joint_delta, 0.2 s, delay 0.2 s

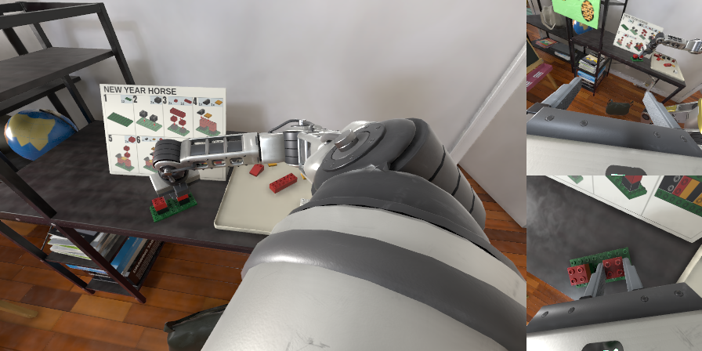R joints 41 52 -54 94 -139 76 65, 510 -346 46, 36 -19 -91, -48 -88 0, 31. L joints -29 47 57 107 124 -88 121, 318 402 276, 53 -78 -34, -82 -57 4, 110. Torso joints 396. Base. Head -62 43. Camera 79 -73 525, 35 -65 -68, -88 -48 0

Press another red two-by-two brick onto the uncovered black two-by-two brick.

R495491495482498490497469 L501502498500499502502500 B500500500
